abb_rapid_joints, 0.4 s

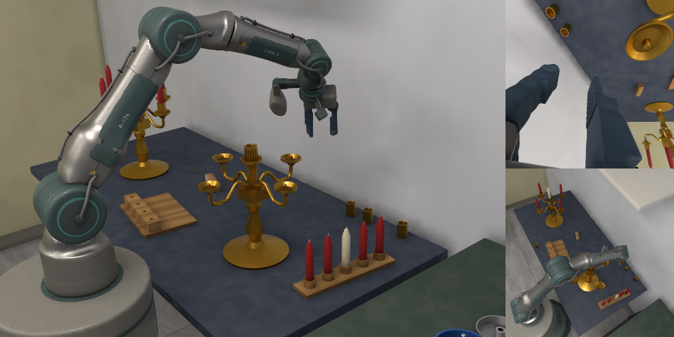R joints 8 34 79 28 53 -68, 729 -9 299, 33 33 -88, -71 71 0, 45. Torso joints 125. Base. Camera -367 -1103 841, 58 72 -39, 77 -64 -5
MoveAbsJ [8.4,33.7,78.8,28.0,53.1,-67.8], vmax, fine, tool0;
g_MoveTo 45.0;
Set_torso [125.3];
Set_base [0.0,0.0,0.0];

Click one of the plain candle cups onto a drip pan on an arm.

MoveAbsJ [8.2,33.1,79.5,28.0,52.8,-67.8], vmax, fine, tool0;
Set_base [20.0,-30.8,-0.1];
